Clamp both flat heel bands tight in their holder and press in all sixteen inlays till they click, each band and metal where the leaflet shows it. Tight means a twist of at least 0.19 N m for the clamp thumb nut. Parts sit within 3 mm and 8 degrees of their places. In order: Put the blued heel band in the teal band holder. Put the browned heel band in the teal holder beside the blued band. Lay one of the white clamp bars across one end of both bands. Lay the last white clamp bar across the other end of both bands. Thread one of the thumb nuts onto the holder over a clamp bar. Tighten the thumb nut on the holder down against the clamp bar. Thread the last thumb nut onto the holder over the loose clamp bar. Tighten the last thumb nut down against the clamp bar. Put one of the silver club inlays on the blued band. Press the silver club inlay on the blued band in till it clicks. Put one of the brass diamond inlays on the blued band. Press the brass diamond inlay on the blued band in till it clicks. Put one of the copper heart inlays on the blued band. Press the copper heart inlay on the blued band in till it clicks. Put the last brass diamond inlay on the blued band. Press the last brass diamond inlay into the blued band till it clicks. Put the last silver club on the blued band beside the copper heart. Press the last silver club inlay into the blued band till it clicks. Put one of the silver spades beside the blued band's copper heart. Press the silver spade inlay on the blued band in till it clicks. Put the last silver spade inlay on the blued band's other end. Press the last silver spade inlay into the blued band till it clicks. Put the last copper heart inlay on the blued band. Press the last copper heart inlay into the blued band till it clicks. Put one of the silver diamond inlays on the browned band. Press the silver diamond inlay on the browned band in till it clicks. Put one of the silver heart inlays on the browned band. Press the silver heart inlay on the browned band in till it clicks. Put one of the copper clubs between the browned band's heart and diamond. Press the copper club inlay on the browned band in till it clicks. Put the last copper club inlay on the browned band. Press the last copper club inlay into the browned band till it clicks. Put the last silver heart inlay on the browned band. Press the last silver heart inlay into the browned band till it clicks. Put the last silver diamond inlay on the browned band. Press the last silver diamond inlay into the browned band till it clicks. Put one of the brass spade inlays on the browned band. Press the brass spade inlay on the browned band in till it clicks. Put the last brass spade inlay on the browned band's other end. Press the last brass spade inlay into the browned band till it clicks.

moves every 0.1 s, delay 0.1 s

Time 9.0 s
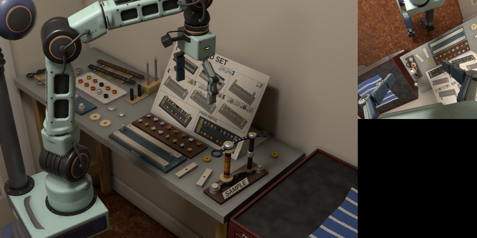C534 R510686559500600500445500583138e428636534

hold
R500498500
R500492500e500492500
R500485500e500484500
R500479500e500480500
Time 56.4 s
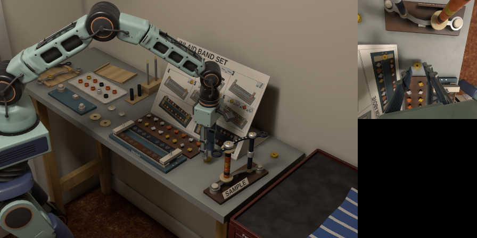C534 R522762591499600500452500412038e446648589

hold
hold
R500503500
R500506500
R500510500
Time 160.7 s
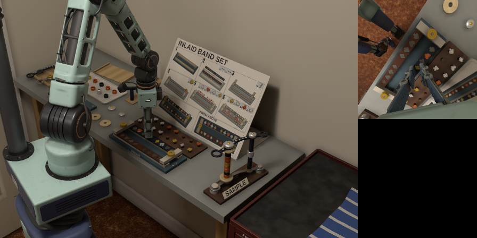C534 R471761615500600500485500599017e441618577

hold
R500500500
hold
R500500500
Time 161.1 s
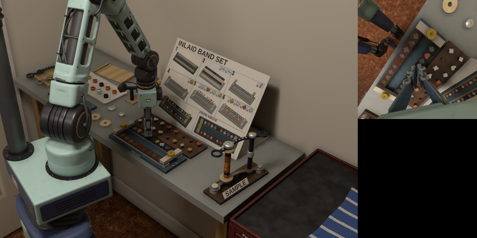C534 R471761615500600500486500599004e441618577

R500504500
R500508500
R500509500
R500510500
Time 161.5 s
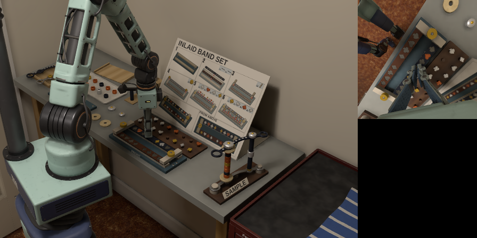C534 R471762615500600500486500599002e441618578

R500510500
hold
hold
R500505501500500500520
R500500503500502500500
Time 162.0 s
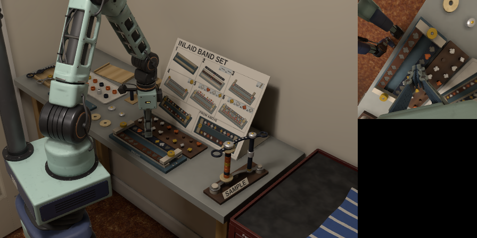C534 R471762615500600500486500599000e441618578

R502493509500508500500
R504488516500514500500
R507490527500522500500
R508498533500528500500
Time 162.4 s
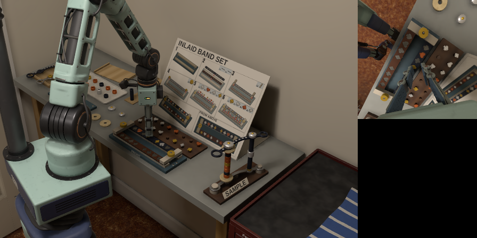C534 R472759619500600500498500600026e440618579

R507505526500522500500
R504508515500513500500
R502507506500506500500
R501506503
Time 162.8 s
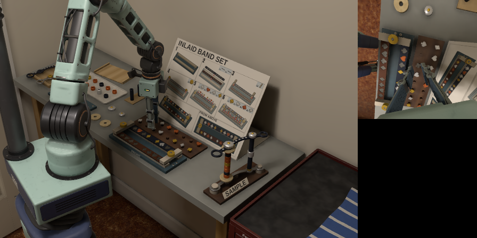C534 R475761630500600499529501596026e439623587

hold
R500501500501500500500
hold
hold
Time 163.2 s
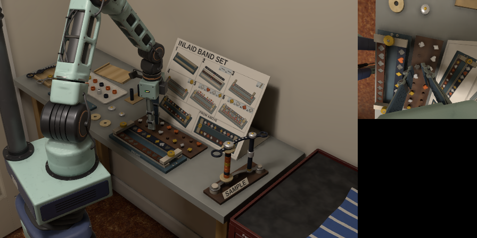C534 R475762631499600500531501595026e439624588

hold
R500502500
R499505500
R499507500
R500506500500500499500
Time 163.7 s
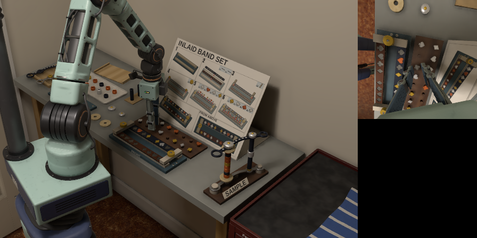C534 R475763631499600500531500595026e439625589

R500504500
hold
hold
R500500500500499500489
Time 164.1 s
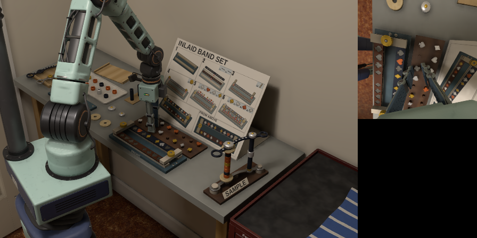C534 R475765631500600500531500595026e439625590

hold
hold
hold
hold
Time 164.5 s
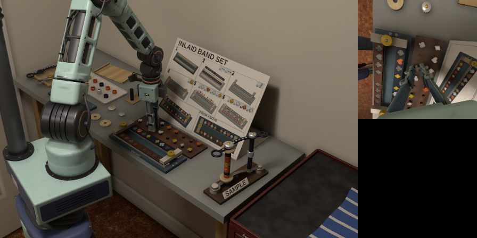C534 R475765631500600500530500595017e439625590

R500500500500501500497
hold
hold
R499496500
R498491498500501500500
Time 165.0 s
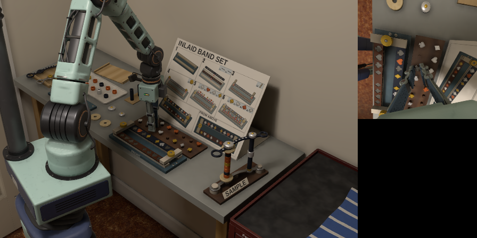C534 R475765631500600500531500595017e439625590

R495486493500506500500
R491485487500513500500
R486492480500523500500
R483500476500528500500
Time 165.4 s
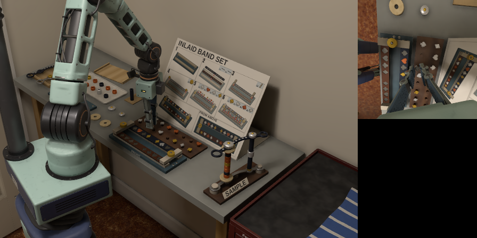C534 R472760628500600500541500591017e436621585

R487506482500520500500
R492508490499510500500
R497507496499504500500
R499504499
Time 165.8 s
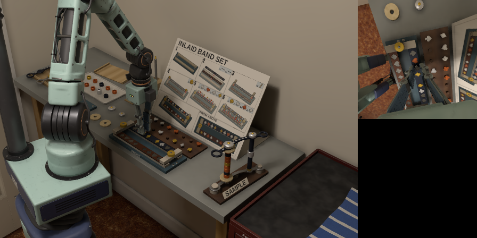C534 R467761620501600500566500575017e432619583

hold
R500501501500499500506
R500501500
R500501500
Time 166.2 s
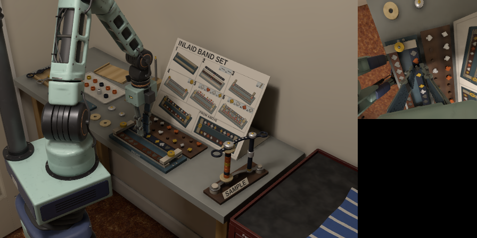C534 R467762620501600500566500575018e432620583

hold
hold
hold
R500499500
R500497500
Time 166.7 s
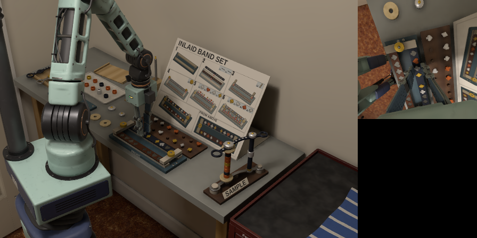C534 R467762620501600500566500575023e432620583

R500496500500500501500
hold
hold
hold
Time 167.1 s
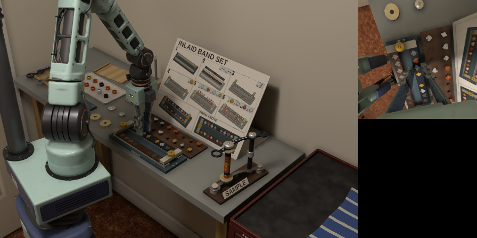C534 R467761620500600500566500575024e432619582

R500500500500500500484
hold
hold
hold
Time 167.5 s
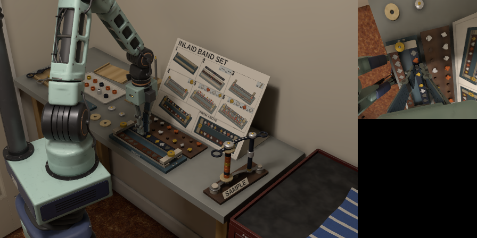C534 R467761620500600500566500575009e432619582

hold
hold
R500502500
R500505500
R500508500
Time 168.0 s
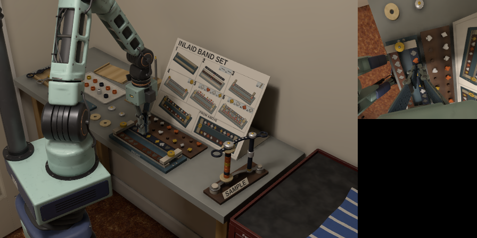C534 R467762620500600500566500575005e432619583

R500510500
R500511500500500500497
R500511500
hold
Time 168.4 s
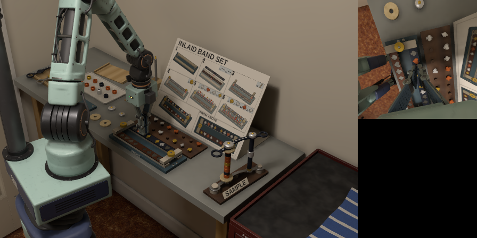C534 R467762620500600500566500575003e433620584

hold
hold
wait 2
R500503501500500500520
R500495503
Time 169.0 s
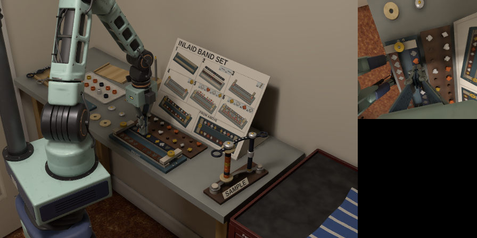C534 R467762620500600500566500575000e433620584

R498484508500501500500
R497476515500502500500
R495482527500503500500
R494493537500503500500
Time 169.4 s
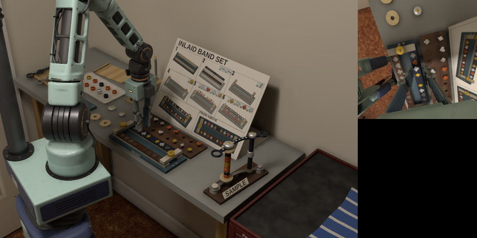C534 R466756623500600500567500574026e430618581

R493501540500503500500
R493506535500503500500
R495512523500502500500
R498517513
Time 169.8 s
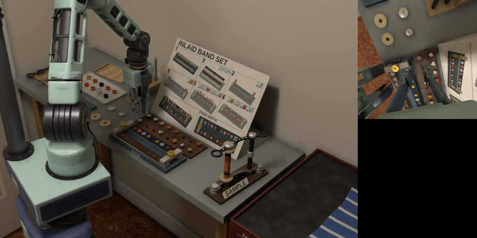C534 R463756639500600499571500571026e427623589

R500515506
R500511503
hold
hold
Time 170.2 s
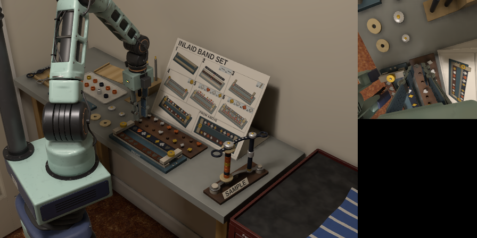C534 R462762643500600499571501570026e428627594

R500500500
hold
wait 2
R500502500500501500500
R500505500
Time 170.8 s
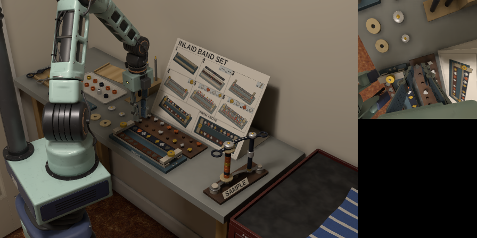C534 R462762643500600500571500570026e428628594

R500507500
R500506499
R500503499
R500501500
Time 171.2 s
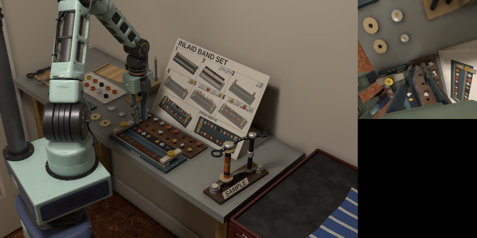C534 R462765643500600499572500570026e428629596

hold
R500501500500500501489
R500500500
hold
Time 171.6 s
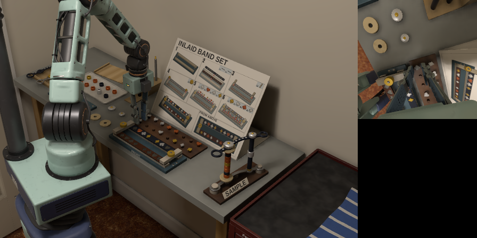C534 R462765643499600499572501570023e429629596

hold
hold
R500500500500500500497
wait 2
R500495499
R500488498
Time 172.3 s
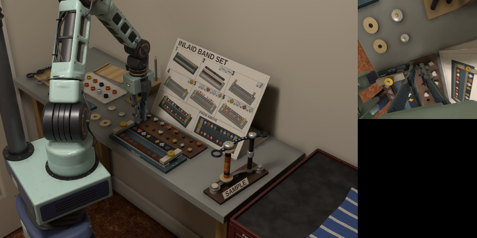C534 R462765643499600499572501570017e429629596

R499480496
R498477491500498500500
R495482480500494500500
R492492471500490500500
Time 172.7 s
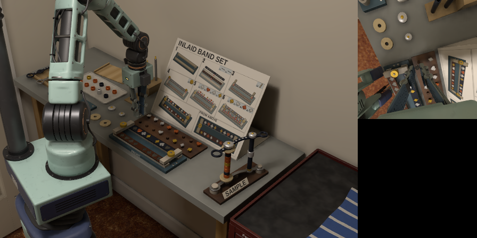C534 R462756640499600500570501571017e427624590

R493504471500490500500
R495513477499493500500
R497517486499496500500
R499515495
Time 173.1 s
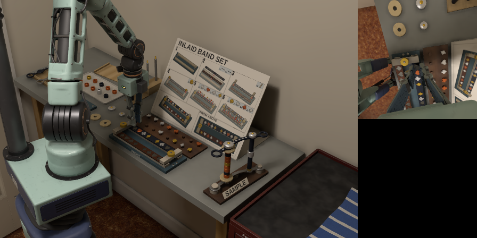C534 R459759628500600500560500580017e428619583

R500510498
R500504500
R500501500
R500500500500500500506
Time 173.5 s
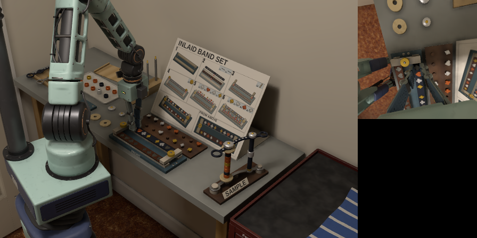C534 R459762628499600500560501580017e429621586

hold
hold
hold
hold
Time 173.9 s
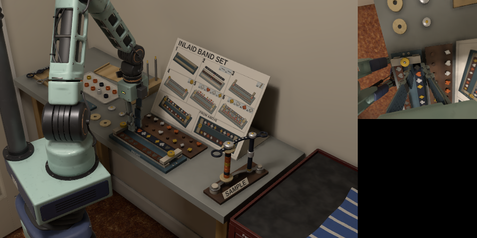C534 R459762627499600500560501580023e429621585

hold
R500499501
R500497500
R501496499
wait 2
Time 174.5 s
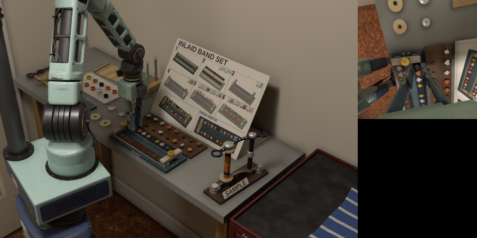C534 R459761627499600500560501580023e429620585

R500500499500501499484
hold
R500500500500500500500
hold
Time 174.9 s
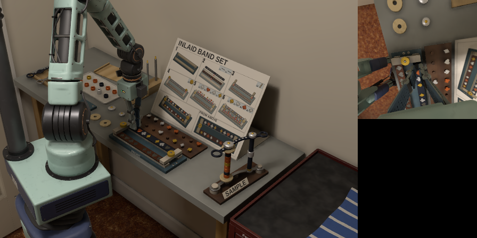C534 R459761627500600500561500580005e428620584

hold
R500503500
R500507500
R500509500
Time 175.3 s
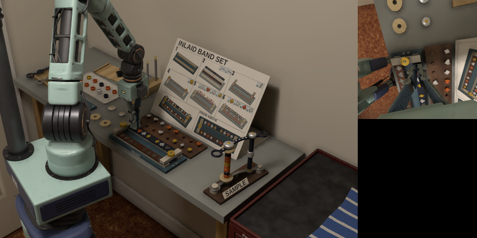C534 R459762627500600500560500580005e429620585

R500510500
R500510500
hold
hold
R500506500500500500520
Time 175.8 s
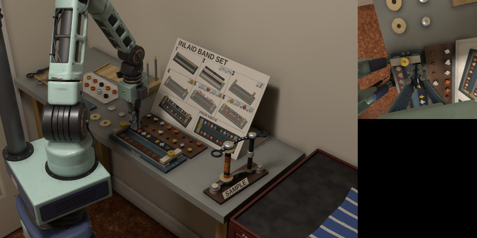C534 R459762627500600500560500580002e429621586

R502501501
R508494504
R516488508499501500500
R526490514500503500500
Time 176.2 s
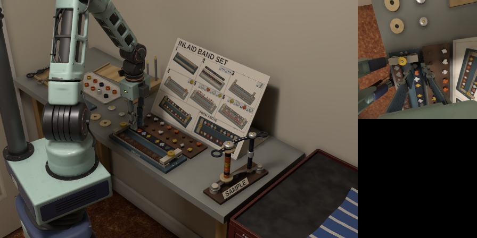C534 R462760629500600500561500580026e429621585

R535496518500504500500
R538500519500504500500
R535502518500503500500
R524505512
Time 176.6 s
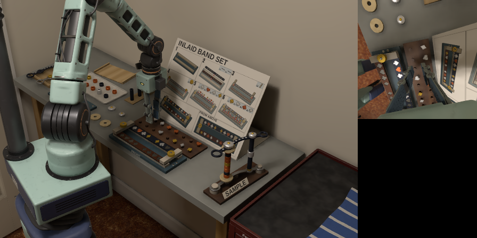C534 R476759637499600500565501576026e435625590

R513508507500501499500
R505508503
R503505502
R501503501501500500500
